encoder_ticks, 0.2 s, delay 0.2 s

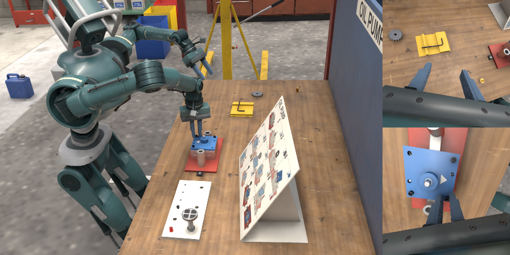R joints 114 8 -123 98 -68 60 146, 413 -3 936, 0 0 -100, -93 -36 0, 14. L joints 89 99 -85 130 -92 53 7, 409 347 1034, 58 -27 -77, -43 -91 0, 59. Torso joints 400. Base. Camera 680 -1291 1743, -19 84 -51, 98 17 -8
3340,2140,649,3168,1275,2727,3714,14,3056,3177,1082,3523,1004,2651,2123,59,400,0,0,2048

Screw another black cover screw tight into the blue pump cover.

3287,2169,710,3167,1214,2784,3158,15,3056,3177,1082,3523,1004,2651,2123,59,400,0,0,2048
